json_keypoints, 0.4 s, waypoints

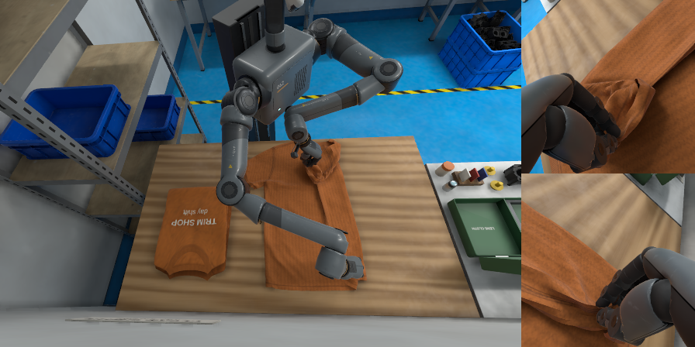R 650 -336 40, -9 -7 -99, 74 67 -12, 0, tips 18 44 121, 24 58 125, 6 55 124, -13 50 121. L 299 -97 75, -19 -15 -97, -74 -63 24, 0, tips 16 -45 120, 24 -56 124, 6 -54 124, -13 -50 121. Base. Camera 565 -568 957, -38 30 -87, 73 68 -8
{"right": {"points": [660.4, -326.8, 159.3, 642.2, -342.3, 41.2, 656.9, -328.9, 38.9], "thumb": [17.6, 44.3, 121.1], "index": [24.5, 58.0, 125.2], "middle": [5.6, 55.4, 124.3], "ring": [-12.9, 50.3, 121.2]}, "left": {"points": [321.5, -78.0, 191.8, 291.7, -102.9, 77.8, 306.4, -90.3, 73.0], "thumb": [15.7, -45.3, 120.2], "index": [24.3, -56.1, 124.4], "middle": [5.6, -54.2, 123.7], "ring": [-12.8, -49.9, 121.3]}, "base": [0.0, 0.0, 0.000]}

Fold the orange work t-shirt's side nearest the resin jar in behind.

{"right": {"points": [659.8, -328.0, 154.0, 641.3, -343.4, 36.0, 656.0, -330.1, 33.7], "thumb": [22.8, 75.6, 101.8], "index": [22.5, 32.4, 113.0], "middle": [5.6, 43.8, 118.0], "ring": [-13.0, 50.8, 121.2]}, "left": {"points": [318.0, -78.8, 178.3, 288.3, -104.9, 64.6, 302.8, -92.1, 59.6], "thumb": [21.9, -74.9, 102.2], "index": [22.4, -32.5, 112.4], "middle": [5.6, -44.4, 118.5], "ring": [-13.1, -50.6, 121.3]}}
